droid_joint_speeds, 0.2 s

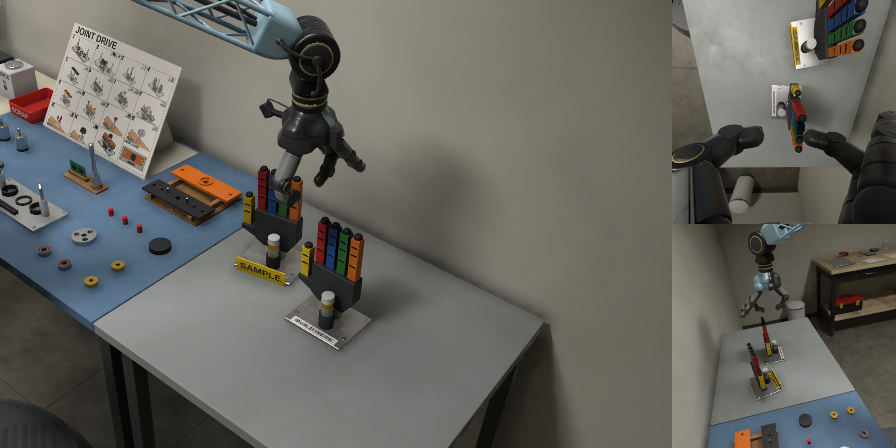R joints 22 27 16 90 -6 62 -40, 751 -124 305, 4 2 -100, 83 56 5, 48, tips 0 -37 157, 30 122 160, 0 34 160, -30 121 161. Torso joints 455. Base. Camera 399 -1164 1022, 30 76 -58, 94 -32 7

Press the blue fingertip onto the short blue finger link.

done
